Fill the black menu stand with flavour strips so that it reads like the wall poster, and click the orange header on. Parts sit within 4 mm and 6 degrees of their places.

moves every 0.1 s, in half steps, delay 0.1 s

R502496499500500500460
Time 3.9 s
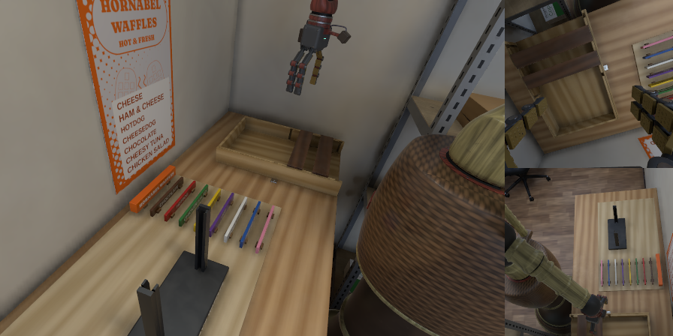C535 R549565458501600499443500418132e596422400

R492502491500504500460
R478512478500512500460
R456526461497522499500
R439538448497530499500
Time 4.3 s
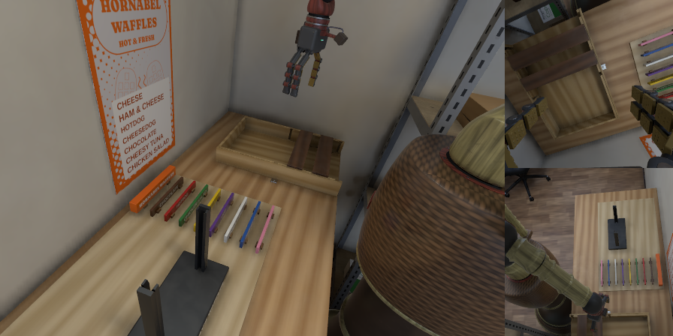C535 R546567456501600499439500421130e595423400

R428544438496534500460
R424546436497536502460
R424546436497538502460
R426548435496538500460
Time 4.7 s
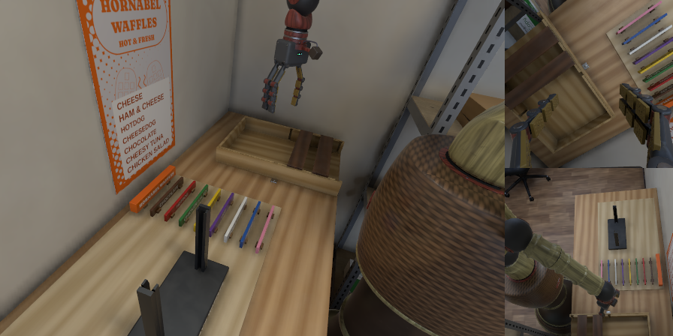C535 R531576444501600497422499438098e585427400

R424548436496538500460
R424548436497538502460
R424548436497538502460
R427550437497538502460
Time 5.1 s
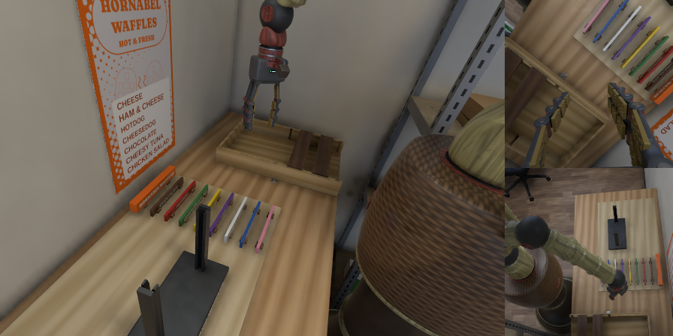C535 R515587431501600495408499461061e572435399

R425550438497538502463
R425550438497538502500
R423550439496538500500
R426552439496538500500
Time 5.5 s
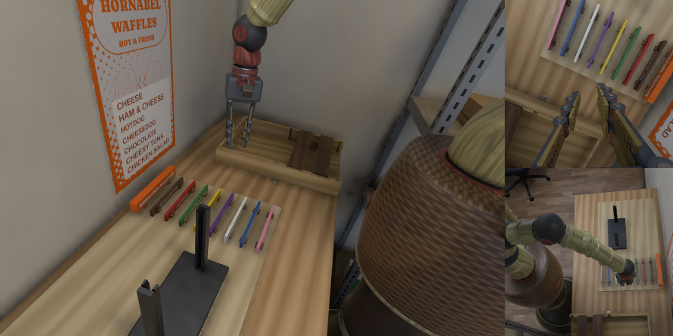C535 R500598418500600493401499487025e560444395

R426554439497536502500
R428556438495536503500
R430556442495536503500
R434558449497534502500
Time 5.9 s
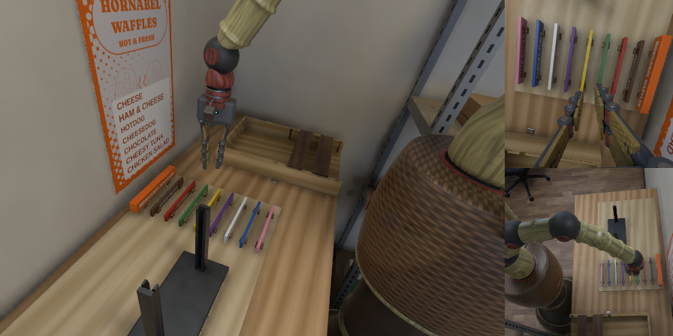C535 R484610406499600490401500512019e547455391

R448552459498528501500
R464544471499518503500
R482528485498510504500
hold
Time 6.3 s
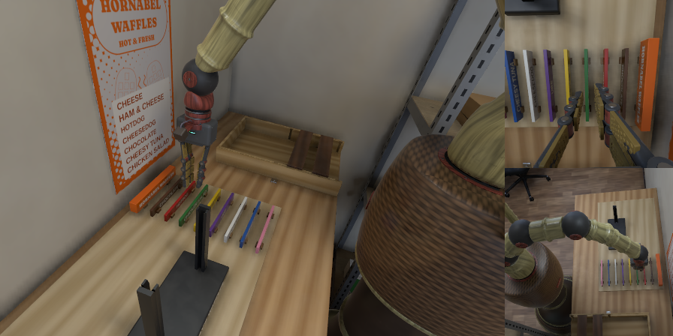C535 R474620398498599490404501529019e539466387

hold
hold
hold
hold
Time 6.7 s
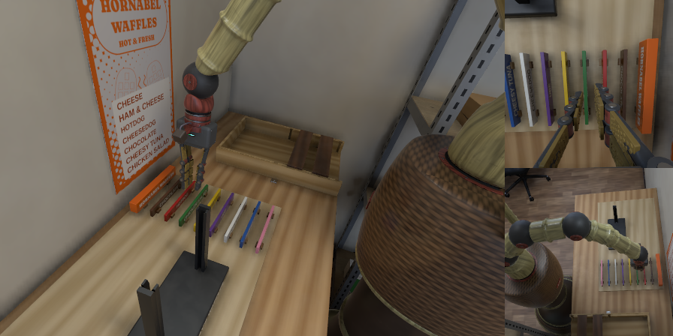C535 R474621398497599489404500530019e538467387

hold
R503494501
hold
R505494501
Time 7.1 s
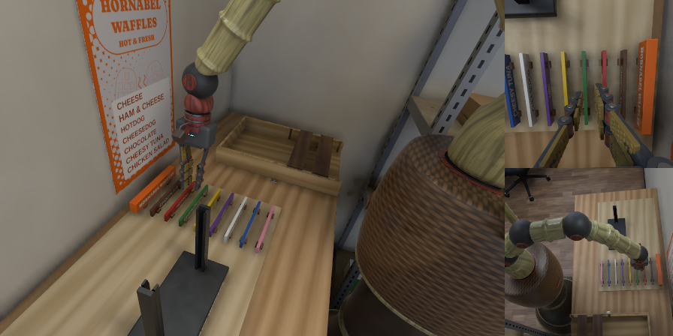C535 R474621398497599489404500529019e538468387

hold
hold
R502500499
R506520499
R510544497500502500500
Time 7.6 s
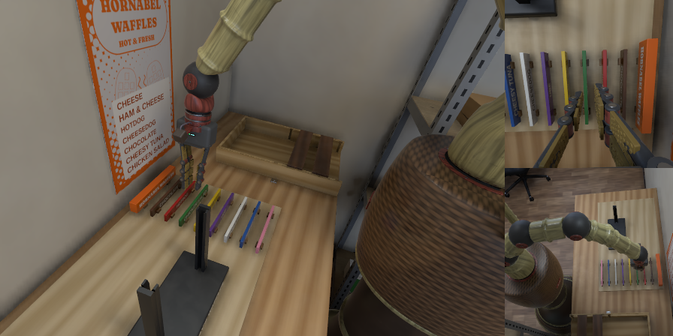C535 R474621398497599489404500529019e538467387

R512564497
R510566497
R507556500500500500500
R504540500
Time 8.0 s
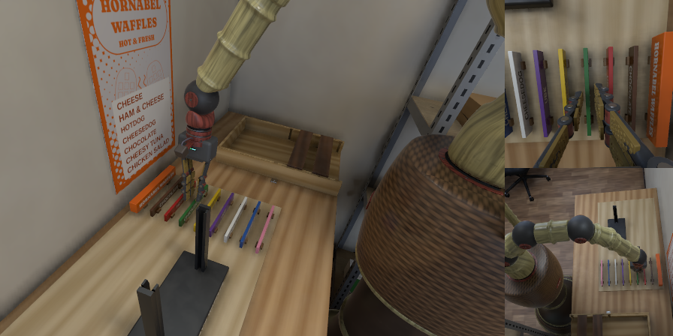C535 R476633397497599489405500530019e535476388

R503518501
hold
hold
R503494501500500500481
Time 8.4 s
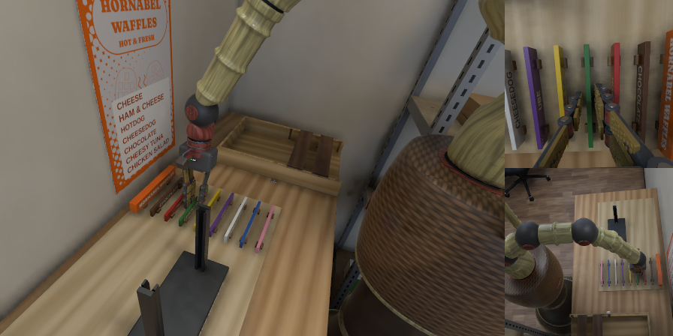C535 R476639397497599489405501530019e533480389

hold
hold
hold
hold
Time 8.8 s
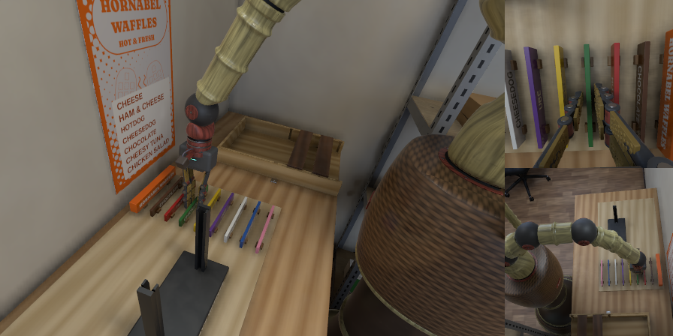C535 R476638397497599489405501530019e533480389

hold
hold
hold
hold
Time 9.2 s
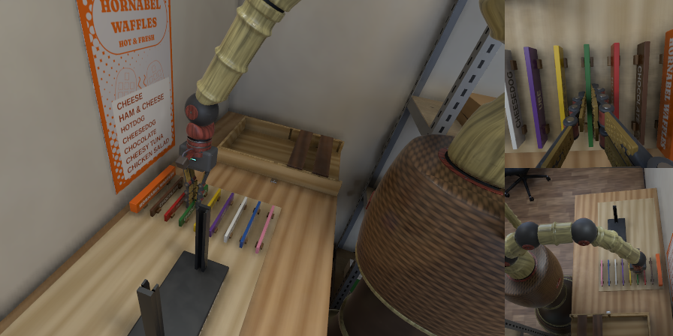C535 R476638397497599489405501530007e533480389

hold
hold
hold
hold
R503482501
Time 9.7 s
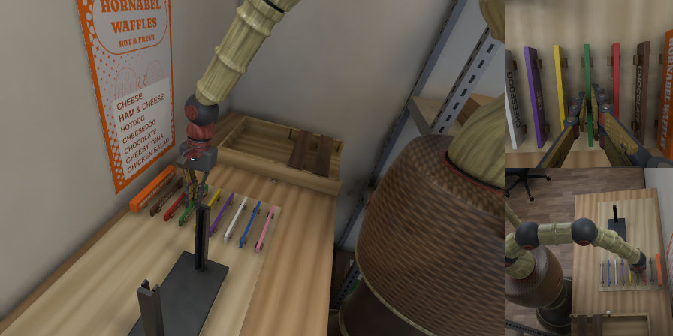C535 R476638397497599489405501530007e533480389

R502466499
R502448499
R506436494
R503414486
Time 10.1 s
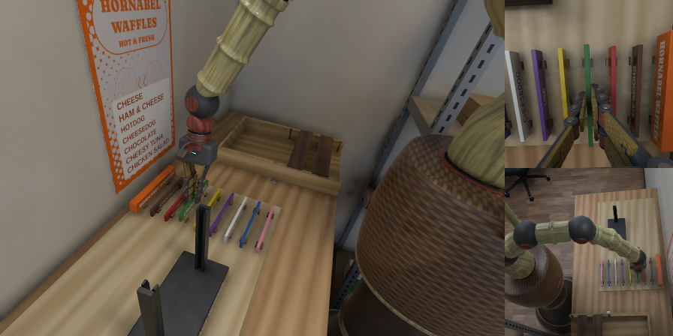C535 R476632397497599489405500530007e535476388

R505398474
R504390460
R509394448
R508402435
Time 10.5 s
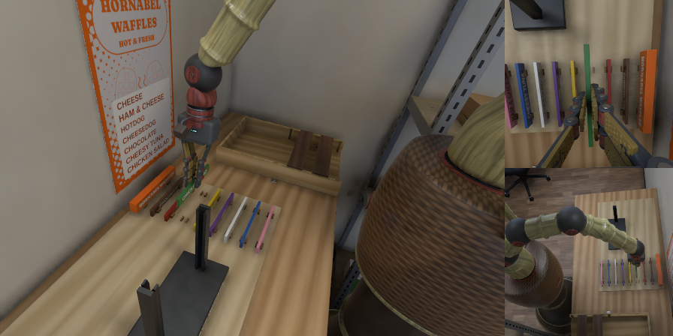C535 R476612391497599489405500530007e541461383

R509410425
R510420415
R511428409
R511436402
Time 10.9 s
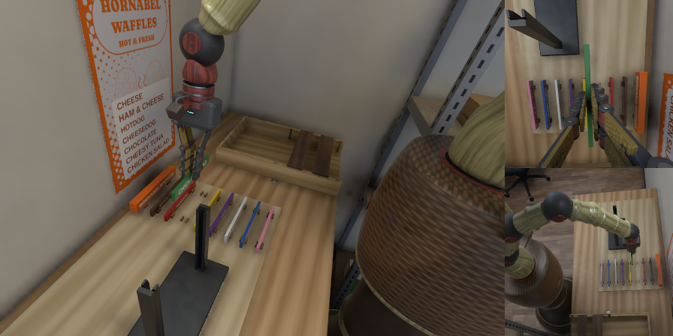C535 R478595376497599490405500530007e548447374

R509442399
R512450395
R511456393
R513464390
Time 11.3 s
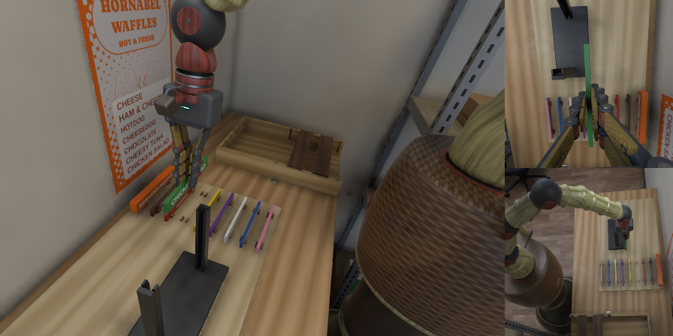C535 R479585355497599490405500530007e554439363

R510470389
R511480391
R511490398
R510502419
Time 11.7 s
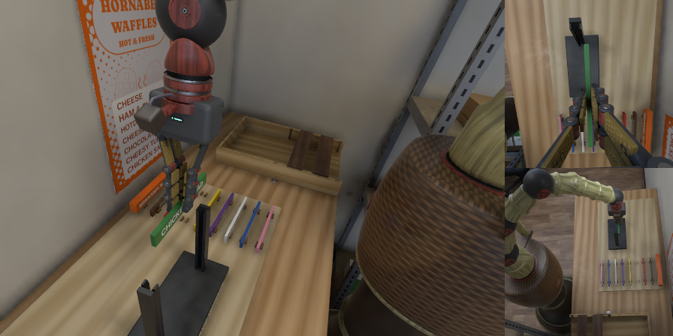C535 R481580333497599490405501530007e557436351

R508510446497500502500
R505508474
hold
hold
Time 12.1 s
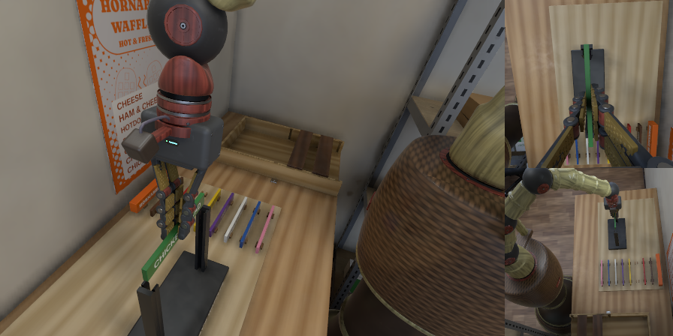C535 R482582323497599489405500530007e557437345

hold
hold
R503498501
hold
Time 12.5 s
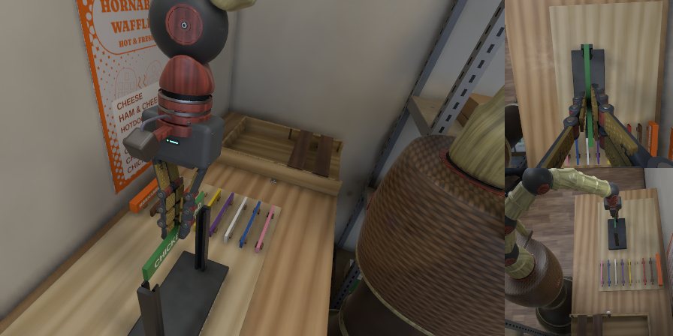C535 R482582323497599489405500530007e557437346

R504498502
hold
hold
hold
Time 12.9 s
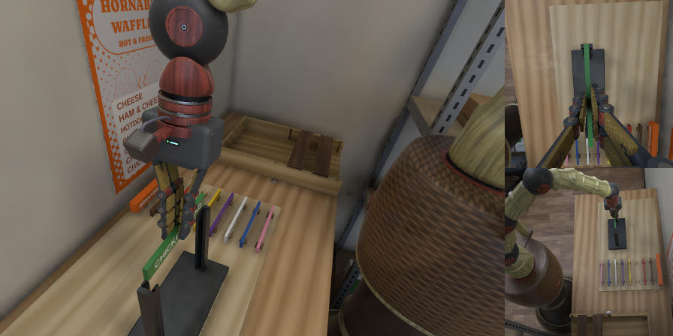C535 R482582323497599489405500530007e557437346

R504510502
R506526506502500499500
R506534506
R502534503
R503544501
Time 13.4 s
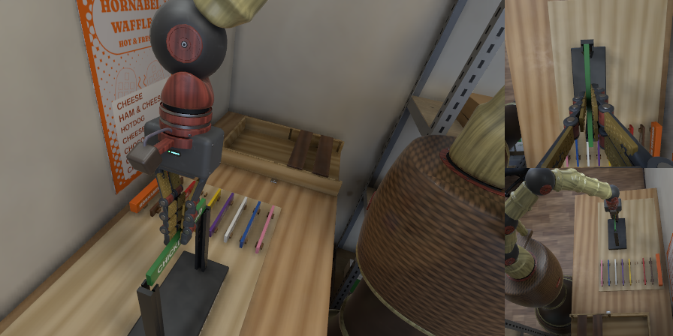C535 R482587324498599490405501530007e554440345

R504558500
R503572501
R503582501
R503586501
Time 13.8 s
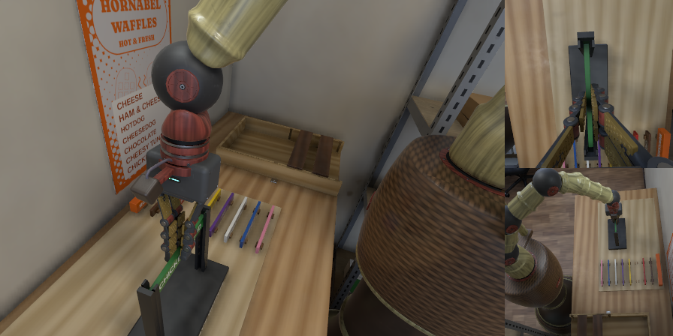C535 R482599324498599490405501530007e549447344

R503586501
R503586501
R503584501
R501576502
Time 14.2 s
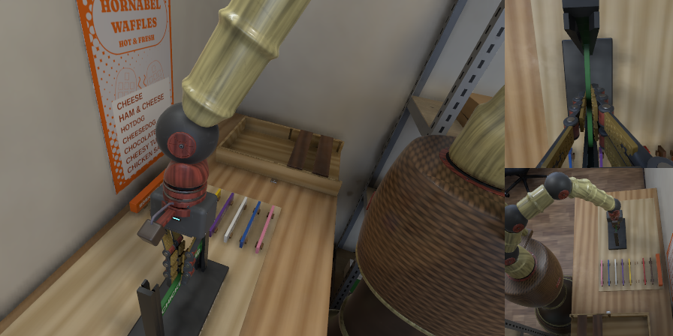C535 R482617324498599490405501530007e541460342

R503564501
R503546501
R503530501498500501512
R504512502
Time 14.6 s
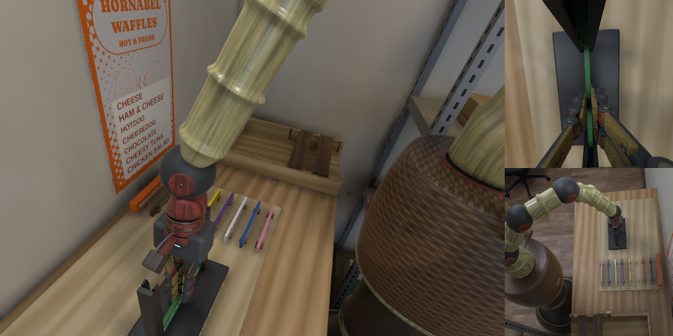C535 R482631324497599490405501530007e536471341

hold
R503498501
hold
hold
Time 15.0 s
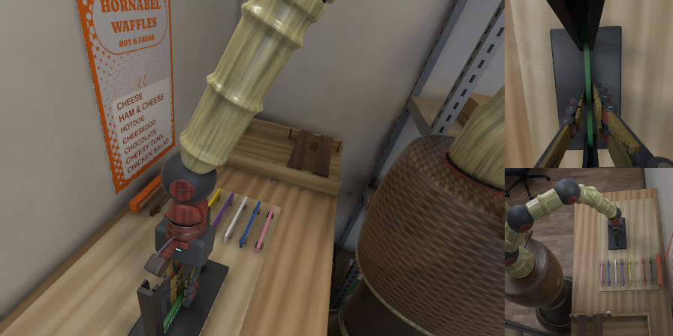C535 R482634324497599489405501530019e535472342

hold
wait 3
R503494501
hold
hold
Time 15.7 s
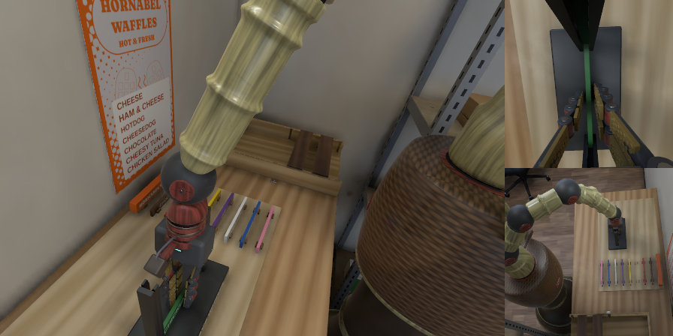C535 R482634324497599489405501530019e535472342

hold
R503472501
R503446501
R502414499
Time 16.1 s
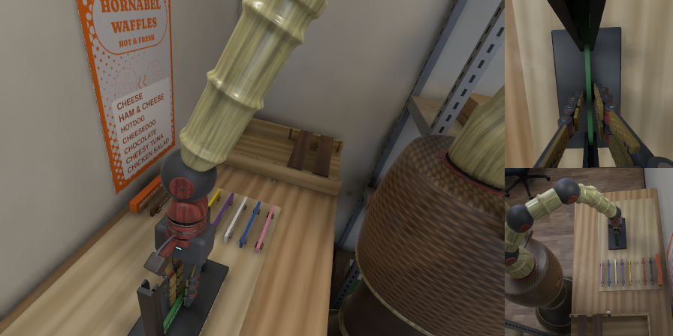C535 R482631324497599489405501530019e536471342

R507398500
R504384502
R505382504
R508384509
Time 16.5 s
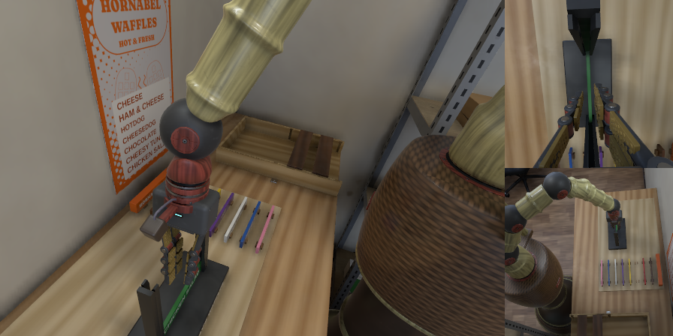C535 R482611324497599489405500530019e543457343

R512386516
R522392533
R531398547
R543422568
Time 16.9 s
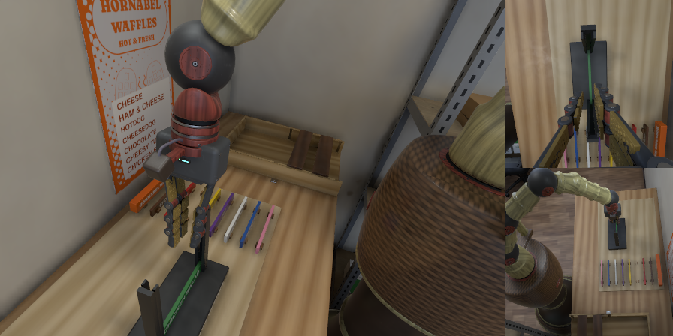C535 R485589329497599489405500530019e554441347

R552450583
R559486595
R558510596
R558532593
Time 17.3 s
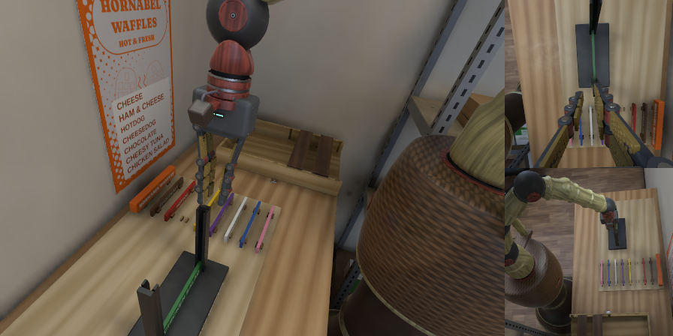C535 R495581345497599488405500530019e564431356

R555546588
R553558585
R553564580
R548570576
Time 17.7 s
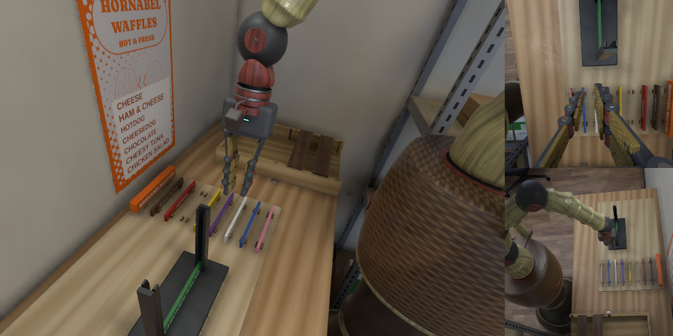C535 R505591363497599488405501530019e565433365

R545576571
R542584566
R539588561
R533590550
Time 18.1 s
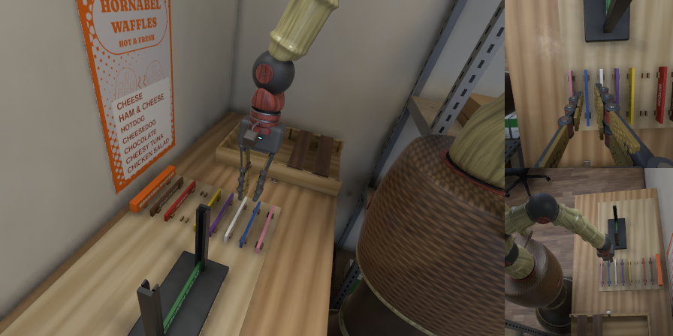C535 R514607377497599488405501530019e560441374

R526588540
R518574526
R511554514
R505526504
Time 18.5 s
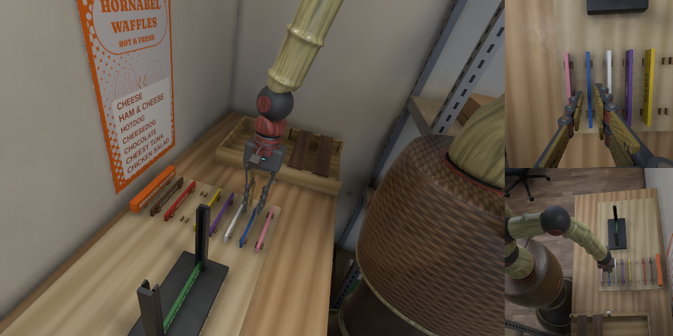C535 R518624384498599488405501530019e553455382

R504508500
hold
hold
hold
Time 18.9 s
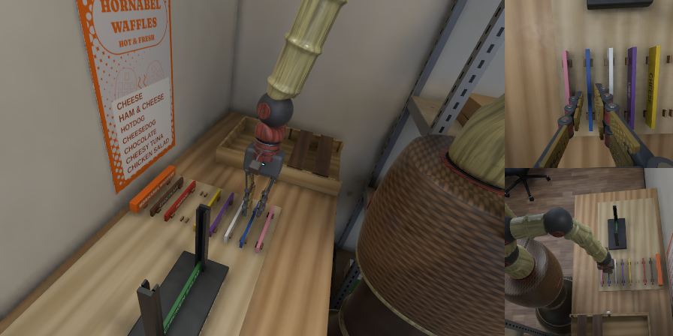C535 R518627384497599489405501530019e552458383

R503512501
R503528501
R504542500
R502540499
